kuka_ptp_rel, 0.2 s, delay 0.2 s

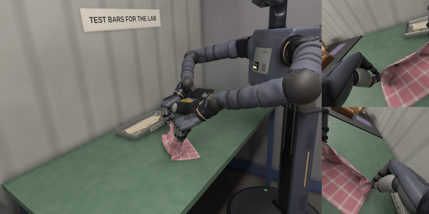R joints 79 43 -104 110 25 -47 86, 563 -85 91, 16 20 -97, 95 23 20, 0, tips 13 39 126, 17 51 126, 7 45 62, -10 43 56, -22 42 51. L joints 79 49 -104 113 22 -48 91, 559 126 93, 18 -21 -96, -97 12 -21, 0, tips 15 -39 125, 16 -53 126, 7 -45 63, -10 -43 56, -22 -41 51. Torso joints 724. Base. Camera 761 989 530, -14 -94 -31, -98 18 -9

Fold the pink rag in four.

R: PTP_REL {A1 -1.73, A2 0.44, A3 -0.53, A4 1.40, A5 -4.35, A6 -0.75, A7 2.62}
R: GRIP(0.5)
L: PTP_REL {A1 -2.50, A2 0.75, A3 0.21, A4 1.61, A5 -4.89, A6 -1.09, A7 2.18}
L: GRIP(0.4)
